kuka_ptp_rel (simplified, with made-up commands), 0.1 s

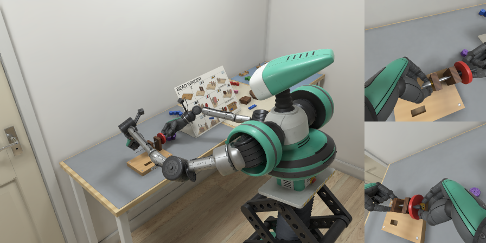R joints 63 4 -42 62 61 -50 60, 659 128 877, -16 89 -42, 94 0 -34, 6, tips 14 31 124, 16 61 125, 7 44 66, -9 40 59, -21 40 54. L joints 69 32 -30 59 66 -84 21, 657 248 878, -30 -50 -81, -94 0 34, 3, tips 16 -34 124, 16 -58 126, 7 -45 63, -10 -43 55, -22 -42 51. Torso joints 194. Base. Camera -470 1009 1773, 65 -58 -50, -69 -72 -6

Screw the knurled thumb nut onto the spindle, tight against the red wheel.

R: PTP_REL {A1 -3.54, A2 1.82, A3 -0.88, A4 4.85, A5 -3.79, A6 7.86, A7 -4.10}
R: SET_thumb({thumb_x 0.2, thumb_y -1.7, thumb_z 0.4})
R: SET_index({index_x 0.0, index_y 1.9, index_z 0.9})
L: PTP_REL {A1 0.04, A2 -0.04, A3 -0.01, A4 -0.10, A5 -0.01, A6 0.01, A7 -0.05}
L: GRIP(0.0)
